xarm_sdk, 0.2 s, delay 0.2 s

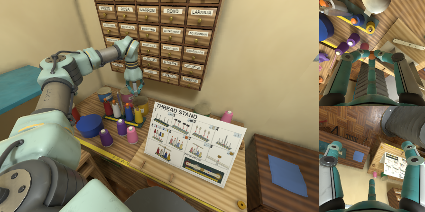R 336 -338 1405, 0 0 -100, 0 100 0, 142, tips 0 -82 147, 71 41 147, -71 41 147. L 521 498 1120, -1 -1 -100, 96 -26 0, 12, tips 0 14 145, 12 -7 145, -12 -7 146. Base. Camera 95 49 1536, 63 43 -65, 57 -82 0
right.set_servo_cartesian([336.0, -337.7, 1405.1, -180.0, -0.2, 180.0])
right.set_gripper_position(850)
right.move_thumb(0.0, -81.8, 146.7)
right.move_index(70.7, 40.8, 146.7)
right.move_middle(-70.7, 40.8, 146.7)
left.set_servo_cartesian([521.1, 497.9, 1119.9, -179.8, 0.6, 74.7])
left.set_gripper_position(70)
left.move_thumb(0.0, 14.0, 145.3)
left.move_index(11.8, -7.0, 145.3)
left.move_middle(-12.0, -6.7, 145.5)
base.move(0.0, 0.0, 0.0)

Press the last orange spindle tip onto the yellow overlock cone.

right.set_servo_cartesian([336.2, -337.4, 1405.1, -180.0, -0.2, 180.0])
right.move_middle(-70.7, 40.8, 146.8)
left.set_servo_cartesian([539.2, 531.2, 1029.6, -180.0, 0.0, 74.6])
left.set_gripper_position(0)
left.move_thumb(0.0, -4.6, 134.9)
left.move_index(-11.2, 6.0, 129.3)
left.move_middle(12.2, 6.9, 128.2)
base.move(-0.2, 0.1, 0.0)
